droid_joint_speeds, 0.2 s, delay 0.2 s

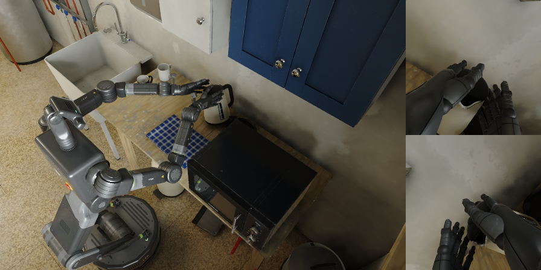R joints 56 12 -24 77 22 -47 97, 736 -92 1100, 56 80 -20, 79 -59 -13, 49, tips 68 88 87, 34 146 93, 6 157 98, -18 151 90, -47 127 79. L joints 88 8 -88 53 50 -17 128, 733 -106 1093, 28 -94 -20, -93 -32 16, 48, tips 69 -87 86, 34 -144 96, 6 -157 98, -19 -144 98, -49 -123 83. Torso joints 292. Camera -130 -910 2261, 44 42 -80, 69 -73 0

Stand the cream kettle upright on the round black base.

[0.07, -0.06, -0.28, -0.03, -0.22, 0.03, 0.39, 0.49, 0.000, 0.000, 0.000, 0.000, 0.000, 0.000, 0.000, 0.000, 0.000, -0.013, -0.008, 0.004, 0.000, -0.008, 0.007, 0.01, 0.27, -0.06, 0.23, 0.09, 0.06, -0.05, 0.50, 0.000, 0.000, 0.000, 0.000, 0.000, 0.000, 0.000, 0.000, 0.000, -0.007, -0.009, -0.010, 0.000, 0.000, 0.000, 0.001]
